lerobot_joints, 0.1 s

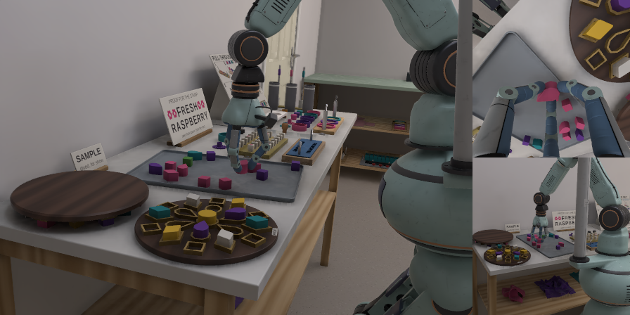R joints -32 25 117 -8 32 6, 348 232 77, -1 -1 -100, 84 54 -1, 23, tips 0 -20 146, 17 10 146, -17 10 146. Torso joints 280. Base. Camera -58 1112 365, 41 -87 -27, -89 -44 5
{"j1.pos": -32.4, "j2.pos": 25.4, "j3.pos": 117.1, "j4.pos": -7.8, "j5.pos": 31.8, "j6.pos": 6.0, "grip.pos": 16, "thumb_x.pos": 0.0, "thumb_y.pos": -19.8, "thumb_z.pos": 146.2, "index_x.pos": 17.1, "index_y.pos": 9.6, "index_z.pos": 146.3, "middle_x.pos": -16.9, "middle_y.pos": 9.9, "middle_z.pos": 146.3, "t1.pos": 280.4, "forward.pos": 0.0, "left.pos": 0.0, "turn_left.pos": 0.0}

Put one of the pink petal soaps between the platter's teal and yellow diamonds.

{"j1.pos": -37.3, "j2.pos": 28.5, "j3.pos": 111.0, "j4.pos": -8.0, "j5.pos": 35.2, "j6.pos": 18.3, "grip.pos": 6, "thumb_x.pos": 0.0, "thumb_y.pos": -16.2, "thumb_z.pos": 144.7, "index_x.pos": 11.6, "index_y.pos": 6.6, "index_z.pos": 143.8, "middle_x.pos": -11.4, "middle_y.pos": 6.4, "middle_z.pos": 143.8, "t1.pos": 280.4, "forward.pos": -0.2, "left.pos": 0.0, "turn_left.pos": 0.0}
